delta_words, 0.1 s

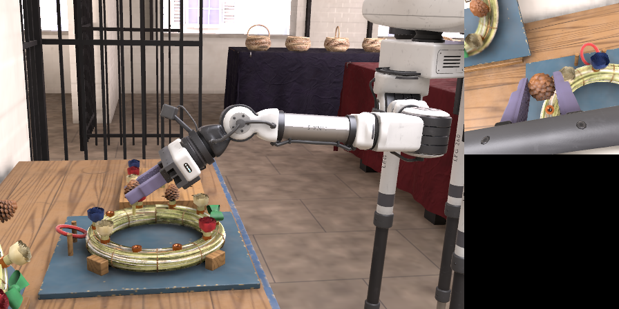R -167 319 931, -82 54 -18, -21 0 98, 32. Base. Camera 482, 1 26 97, 100 -2 0

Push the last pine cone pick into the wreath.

R down 1 close 6 B500500500
